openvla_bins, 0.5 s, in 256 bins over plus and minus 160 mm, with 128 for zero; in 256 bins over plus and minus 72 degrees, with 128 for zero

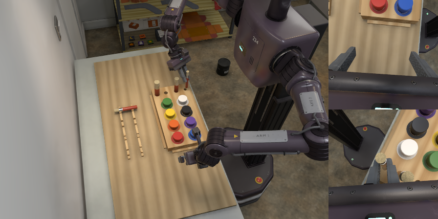R 108 -152 1505, 39 83 39, -73 54 -42, 13. L 121 185 1204, -11 18 98, 97 -19 15, 110. Base. Camera 1204, 0 -62 -78

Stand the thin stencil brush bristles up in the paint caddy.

129 132 133 128 128 128 0 128 128 128 128 128 128 255 128 128 128
